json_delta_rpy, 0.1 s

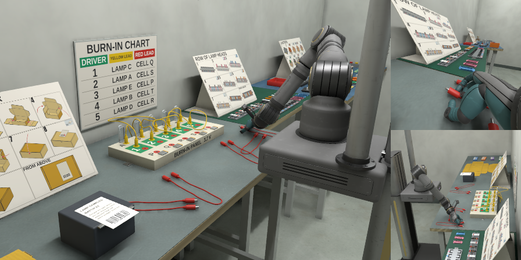R 446 -296 0, 69 1 -72, 6 -100 4, 11, tips 14 22 90, 15 56 92, 5 36 62. Base. Camera -182 1059 499, 51 -80 -32, -84 -54 2

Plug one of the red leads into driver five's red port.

{"arm": {"position": {"x": -0.4, "y": 0.1, "z": 0.6}, "grip": 0.09, "thumb": {"thumb_x": 0.4, "thumb_y": 5.2, "thumb_z": -0.1}, "index": {"index_x": 0.1, "index_y": -5.0, "index_z": 0.1}}}
